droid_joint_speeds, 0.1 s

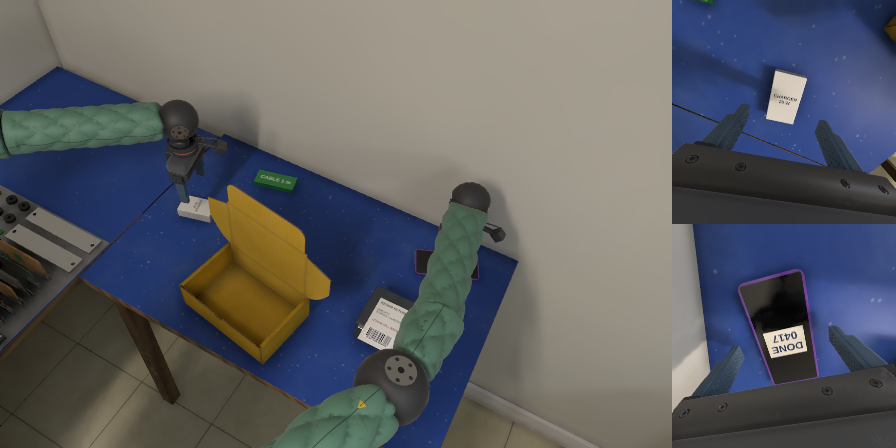R joints 80 17 -85 31 -96 82 -105, 1090 -277 33, -1 0 -100, -88 -48 1, 108. L joints 81 50 -86 92 83 -87 -28, 852 333 104, 0 0 -100, -93 -36 0, 85. Torso joints 660. Base. Camera 247 -460 1154, 53 33 -78, 57 -82 5

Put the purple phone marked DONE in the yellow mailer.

[-0.04, 0.05, -0.01, 0.08, -0.02, -0.09, 0.07, 0.34, 0.00, 0.00, 0.00, 0.01, 0.00, 0.00, 0.01, 0.23, 0.000, 0.000, 0.000, 0.00]
